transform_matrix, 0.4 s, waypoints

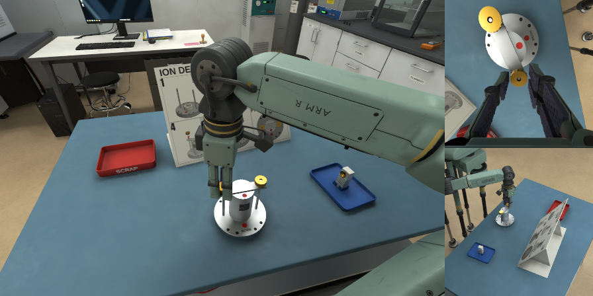R 539 -60 135, 0 0 -100, -94 34 0, 31. Base. Head -9 40. Camera 240 -13 490, 76 -11 -64, -15 -99 0
matrix: -0.337 -0.941 0.002 0.539 -0.941 0.337 -0.002 -0.060 0.001 -0.002 -1.000 0.135; gripper: 0.031
base: 0.000 0.000 0.000
head: -0.151 0.699

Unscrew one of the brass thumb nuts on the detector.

matrix: -0.132 -0.991 0.002 0.539 -0.991 0.132 -0.001 -0.061 0.001 -0.002 -1.000 0.135; gripper: 0.019
head: -0.149 0.699
